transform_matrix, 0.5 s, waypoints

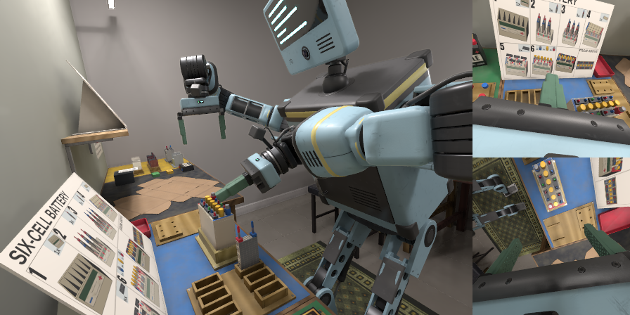R 462 -190 324, 1 8 -100, 99 -12 0, 110. L 513 45 223, 87 -25 -43, -27 -96 0, 0. Base. Camera 674 485 408, -41 -88 -22, -89 44 -10
right matrix: 0.124 0.992 0.011 0.462 0.989 -0.124 0.078 -0.190 0.078 0.001 -0.997 0.324; gripper: 0.110
left matrix: 0.412 -0.274 0.869 0.513 -0.113 -0.962 -0.250 0.045 0.904 0.005 -0.427 0.223; gripper: 0.000
base: 0.000 0.000 0.000

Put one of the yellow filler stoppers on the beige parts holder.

right matrix: 0.032 0.999 -0.003 0.465 0.999 -0.032 0.010 -0.193 0.010 -0.004 -1.000 0.311
left matrix: 0.411 -0.274 0.869 0.513 -0.113 -0.962 -0.250 0.044 0.904 0.005 -0.427 0.223
